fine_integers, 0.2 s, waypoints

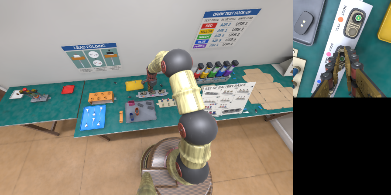R 637 159 65, 0 0 -100, 86 50 0, 10. Base. Camera 47 194 930, 51 0 -86, 1 -100 0
63657,15900,6505,-15653,-27207,-63,1044,0,0,0

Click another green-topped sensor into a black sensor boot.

63657,15900,6305,-15597,-27269,-87,0,65,70,-1
